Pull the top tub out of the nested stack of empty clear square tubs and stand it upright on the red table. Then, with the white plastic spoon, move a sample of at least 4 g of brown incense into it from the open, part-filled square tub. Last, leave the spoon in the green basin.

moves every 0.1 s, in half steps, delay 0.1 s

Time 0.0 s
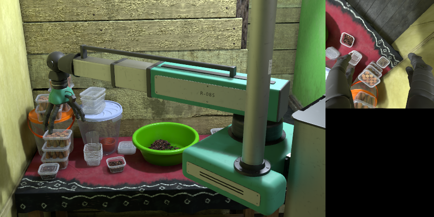C523 R403674615500600500430500428126t518426647i518574647m482574647r482426647e424613602

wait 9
R502500502t500501500i500499500m500499500r500501500
R506500510502508502500t500509500i500491500m500491500r500509500
R514500518504516502500t500512500i500488500m500488500r500512500
R522500528508522504500t500511500i500489500m500489500r500511500
R528498538510528504500t500508499i500490499m500490499r500510499
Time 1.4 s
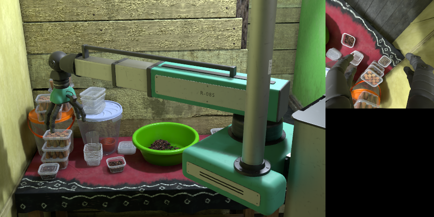C523 R405674618499600502425501434112t518436647i518564647m482564647r482436647e428613604

R530498540510530504500t500506500i500496500m500496500r500504500
R530498540510532506500t500505500i500496500m500496500r500504500
R532498542512532506500t500499501i500493501m500493501r500507501
R532498542512532504500t500511502i500474500m500474500r500526500
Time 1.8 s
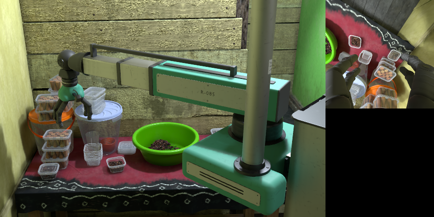C523 R412674627497599511411502454098t518444647i518557647m482557647r482443647e435613607

R530498542512532504500t500501500i500499500m500499500r500501500
R530496542510532506500t500515499i500483499m500483499r500517499
R530494540510530506500t500496498i500513499m500513499r500487499
R526494538510528504500
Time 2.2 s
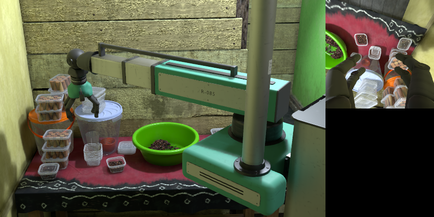C523 R419673637496598520403501477075t518452647i518543647m482543647r482457647e441613610

R522496532508524502500
R516498522506516502500
R508498510504508502500
R502500502
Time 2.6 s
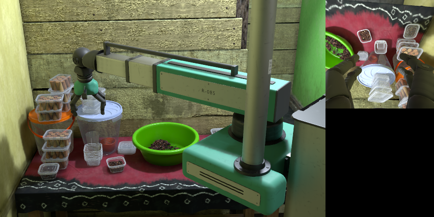C523 R423672643498597525400500492094t518445646i518555647m482555647r482445647e444613612

hold
hold
R500504500
R500510500e498510500
R500520500e498520500
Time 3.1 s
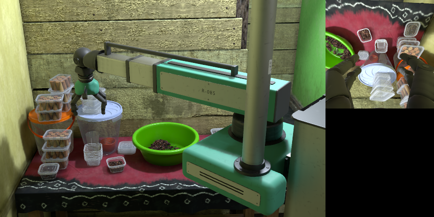C523 R423673643498597526400500493094t518445646i518555647m482555647r482445647e444614612

R500530500e498530500
R500540500e498538500
R500548500e498542502
R500556500e498544506
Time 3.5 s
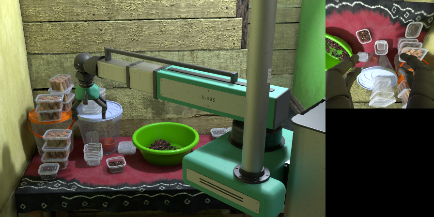C523 R423680643498597526400500493094t518445646i518555647m482555647r482445647e444622612

R500556500e498544504
R500556500e498544502
R500556500e498542502
R500556500e498544500
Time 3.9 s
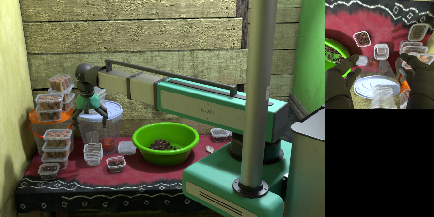C523 R423692643498597524400500493094t518445646i518555647m482555647r482445647e444632613

R500556500e498544500
R500554500e498542500
R500554500e498544500
R500556500e498544500
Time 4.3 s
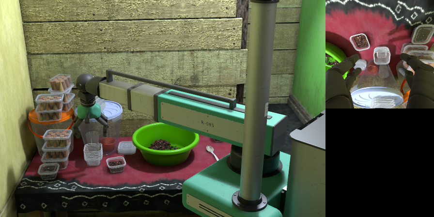C523 R423702643498597525400500493094t518445646i518555647m482555647r482445647e444642613

R500556500e498544500
R500556500e498544502
R500554500e498544500
R500556500e498544500
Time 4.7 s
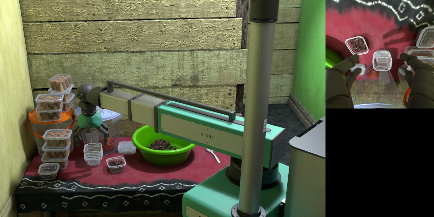C523 R423712643498597525400500493094t518445646i518555647m482555647r482445647e444652613

R500554500e498544500
R500554500e498542500
R500554500e498542500
R500550500e498544498
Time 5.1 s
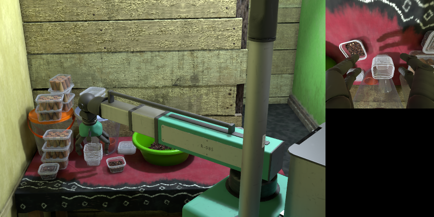C523 R423721643498597525400500493094t518445646i518555647m482555647r482445647e444662612

R500540500e500542494
R500528500e500528496
R500512500e498512498
hold
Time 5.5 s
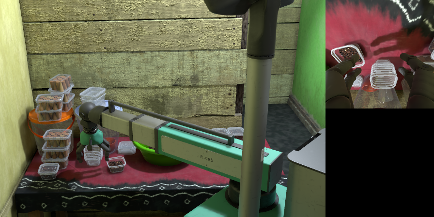C523 R423728643498597526400500493094t518445646i518555647m482555647r482445647e444668612

hold
R494494514510500500500
R490488528522500500500
R486480538528500502500
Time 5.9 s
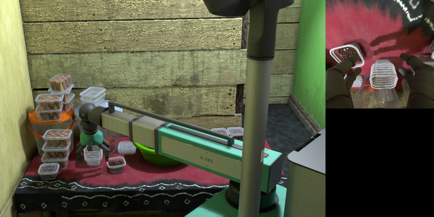C523 R422727645498595531400500493094t518445646i518555647m482555647r482445647e443668611

R486476546528498502500
R490482552520498502500
R492492554510500502500
R494498552
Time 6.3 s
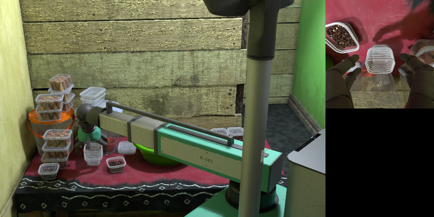C523 R420723656496589546400500492094t518445646i518555647m482555647r482445647e442668614

R496500542
R500500524
hold
hold
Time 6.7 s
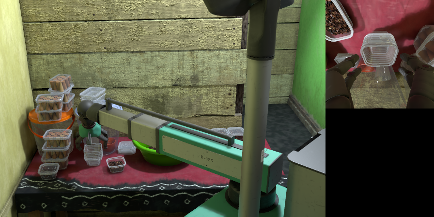C523 R419722663496588547400500492094t518445646i518555647m482555647r482445647e441668619

Rt500508500i500496500m500496500r500504500
Rt500509500i500489500m500489500r500511500
hold
Rt500501500i500495500m500495500r500505500
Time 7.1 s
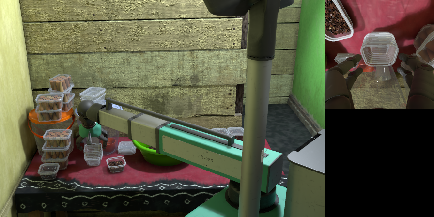C523 R419722663496588547400500492077t518453646i518546647m482546647r482454647e441668619

Ri500497500m500497500r500503500
Rt500496501i500497500m500497500r500503500
Rt500503500i500490499m500490499r500510499
Rt500509500i500484499m500485499r500515499
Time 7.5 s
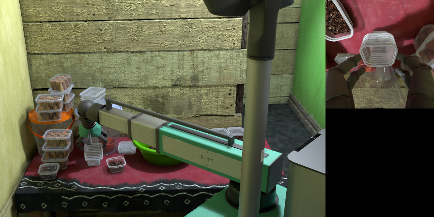C523 R419722663496588547400500492077t518451647i518544646m482542647r482458647e441668619

Rt500511500i500484498m500485497r500515497
Ri500485497m500490496r500510496
Rt500511500i500486496
hold
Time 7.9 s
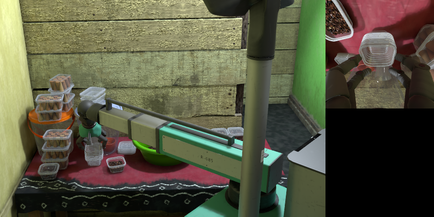C523 R419722663496588547400500492071t518453647i518540645m482527642r482473642e441668619

Rt500506500i500493498m500504500r500496500
R500500500502500500500t500502500i500498499m500509501r500491501
R500492496508500500500t500501500i500499500m500510501r500490501
R500484492514500500500
